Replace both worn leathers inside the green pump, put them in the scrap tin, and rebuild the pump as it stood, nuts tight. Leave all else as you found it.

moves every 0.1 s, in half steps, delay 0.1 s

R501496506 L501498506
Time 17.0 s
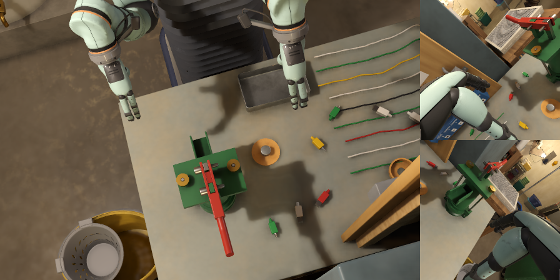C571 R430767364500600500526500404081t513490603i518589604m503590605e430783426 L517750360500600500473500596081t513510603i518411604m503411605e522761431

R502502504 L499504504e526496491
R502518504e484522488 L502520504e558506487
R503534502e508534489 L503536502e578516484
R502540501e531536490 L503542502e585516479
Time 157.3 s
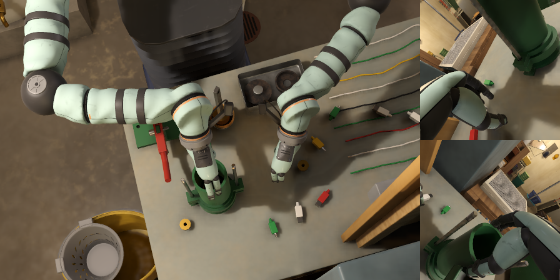C571 R473781322497600501519502402068t514501605i520580605m505582606e395733354 L512809331499600498525502597021t513484605i513438605m506464563e561757415

hold
Li500499500
R497492505 Lt499505500i501494501m499499506
Lt499514501i503484501m499494524
Lt499522499i506480500m499473539
Lt500522498i506480498m500454536
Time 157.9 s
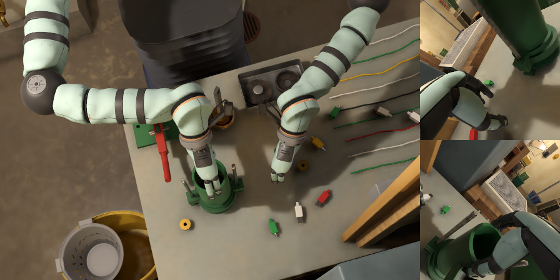C571 R473781322497600501519502402068t514501605i520580605m505582606e395733354 L512810331499600498525502597034t512492606i514428607m504463576e561757415

Li504487498m501454521
Li502493498m500468505
Lt500503499m501485499
Lm500494499
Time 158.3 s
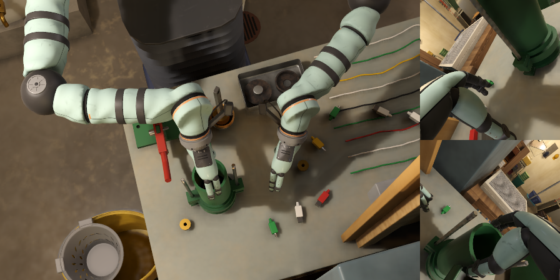C571 R473781322497600501519502402068t514501605i520580605m505582606e395733354 L512810331499600498525502597081t513509604i519412605m505415606e561757415

hold
Lm500499500
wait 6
R498502503t503537495i498480500m500480498
Rt500503500i500498500m500498500
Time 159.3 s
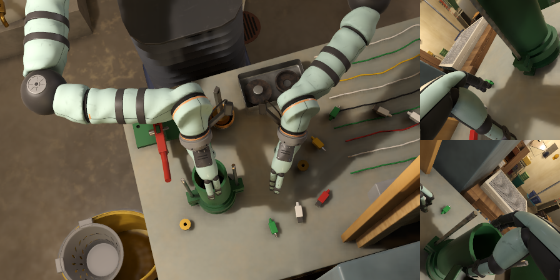C571 R473782321498600501519501402068t514501605i520580605m505582606e395733354 L512809331499600498525502597081t512510603i519414605m505411605e561757415

Rt500499500i500501500m500501500 L498496503
Rt500498500i500501500m500501500
Rt500498500i500501500m500501500
Rt500498501i500501501m500501501
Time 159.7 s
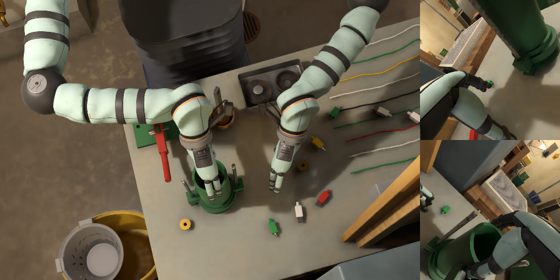C571 R473782322497600501519502402074t513498605i521584605m505585605e395734354 L511809332499600498525502597081t512510603i519414605m505411605e561757415

Rt500494499i499503500m500504500
Ri499504500m500505500
Rt500496499m500503499
Ri499501499m500500499
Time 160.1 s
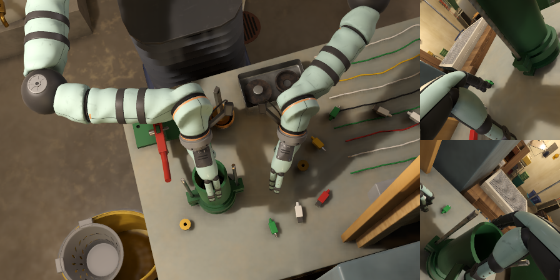C571 R473782322497600501519502402081t513492604i520589604m505589605e395734354 L511809332499600498525502597081t512510603i519414605m505411605e561757415

R498496503t500498500
Rm500499500
Ri500500501
hold
R499486502 L498492510t500490501i501504500m500506500
